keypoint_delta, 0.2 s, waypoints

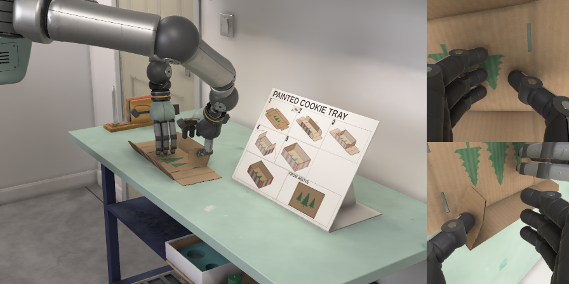R -51 559 1636, -33 74 59, -35 -68 65, 47, tips 0 -34 145, 23 31 147, 0 32 147, -23 32 147. L -153 606 1726, 5 99 -14, -26 15 95, 21, tips 0 20 144, 23 -19 147, 0 -19 147, -23 -19 147. Base. Camera 628, 0 32 95, 100 0 0

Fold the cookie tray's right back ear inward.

R500506519498495505502501499t500501500i500500500m500500500r500500500 L499514501499503505504498486t500509504i500500500m500500500r500500500 B500500500
